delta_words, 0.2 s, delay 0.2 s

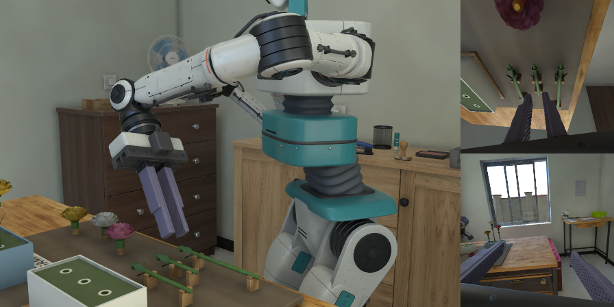R -187 67 1516, -69 7 -72, -69 23 69, 128. L -91 249 739, 34 78 -52, 66 19 72, 20. Camera 1139, 0 17 99, 100 0 0

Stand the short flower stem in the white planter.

R up 1 tipaway 0 L right 1 down 11 away 1 tipaway 0
